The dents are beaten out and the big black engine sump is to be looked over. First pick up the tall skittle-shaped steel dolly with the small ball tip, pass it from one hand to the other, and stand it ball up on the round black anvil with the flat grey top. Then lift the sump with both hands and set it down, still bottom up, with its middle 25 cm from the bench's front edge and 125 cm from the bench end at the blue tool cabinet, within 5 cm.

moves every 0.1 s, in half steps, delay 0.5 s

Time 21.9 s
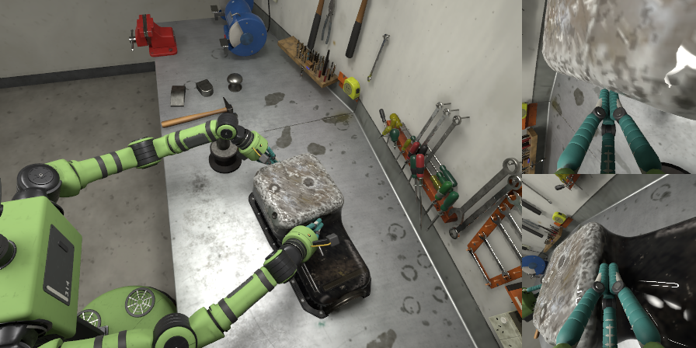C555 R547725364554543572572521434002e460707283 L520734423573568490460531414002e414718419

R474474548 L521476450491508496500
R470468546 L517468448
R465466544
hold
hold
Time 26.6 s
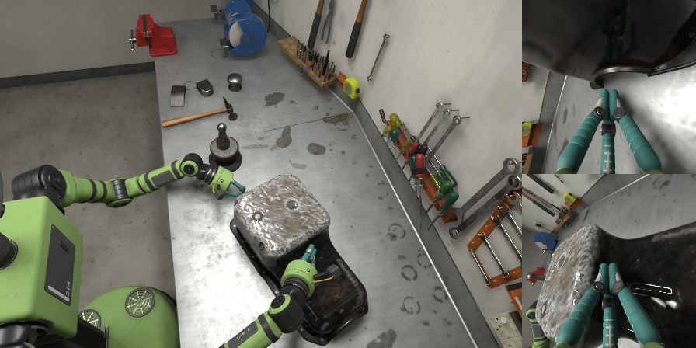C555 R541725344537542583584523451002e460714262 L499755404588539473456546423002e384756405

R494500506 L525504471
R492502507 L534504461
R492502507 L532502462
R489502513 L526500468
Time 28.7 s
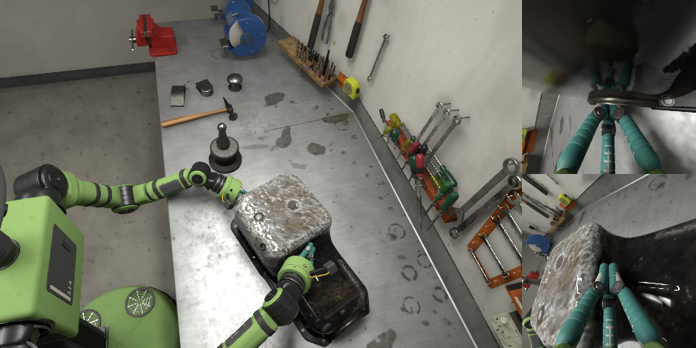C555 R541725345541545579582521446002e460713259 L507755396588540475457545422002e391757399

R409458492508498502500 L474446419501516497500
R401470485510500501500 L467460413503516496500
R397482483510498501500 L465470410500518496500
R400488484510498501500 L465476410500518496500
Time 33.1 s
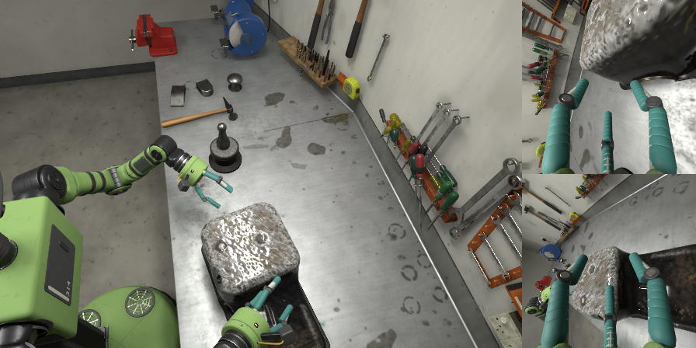C555 R513696305552542574573523436069e443705216 L479725387581539457442546432070e382751414

hold
hold
hold
hold
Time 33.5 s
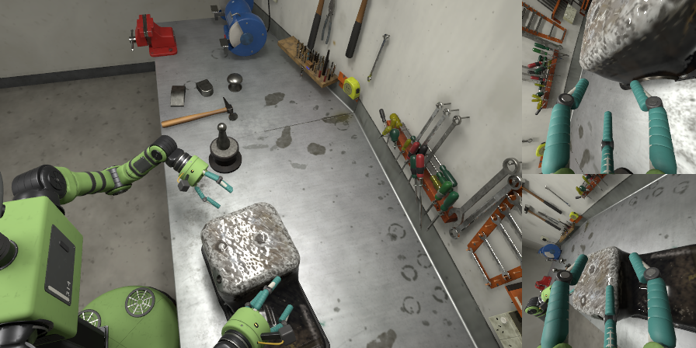C555 R513696305552542574573523436069e443705216 L479725387581539457442546432070e382751414

done
